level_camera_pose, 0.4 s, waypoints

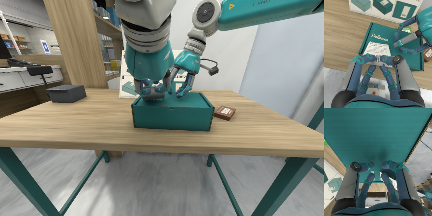R 45 101 366, -36 93 2, -71 -26 -65, 26, tips 0 -20 124, 20 0 123, 0 19 123, -19 0 123. L -25 58 270, -4 68 73, 56 -59 58, 18, tips 0 15 123, 16 0 123, 0 -16 124, -15 0 123. Base. Head -4 24. Camera 212, 0 41 91, 100 0 0
R511525342464593502429474435026t500500500i500500500m500500500r500500500 L494515317496568573556441558018t500500500i500500500m500500500r500500500 B500500500 E500500

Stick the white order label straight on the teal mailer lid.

R511530340464593499429473435026 L467505316497585553528450582018r499500501
